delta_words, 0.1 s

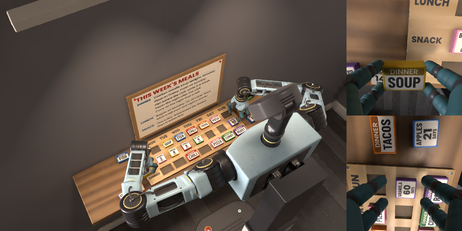R 295 1387 983, -1 100 0, 55 0 -84, 47, tips 19 -32 131, 19 32 131, -19 32 131, -19 -33 131. L -169 1387 661, 0 100 0, 85 0 52, 54, tips 19 35 131, 19 -36 131, -19 -35 131, -19 35 131. Base. Camera 1461, -2 82 58, 100 3 0

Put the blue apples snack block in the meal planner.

R right 59 down 6 away 10 ccw 1 tipright 1 open 1t500500500i500500500m500500500r500499500 L right 68 down 5 away 27 cw 1 close 15t500484497i500526494m500526494r500475494 B500500500
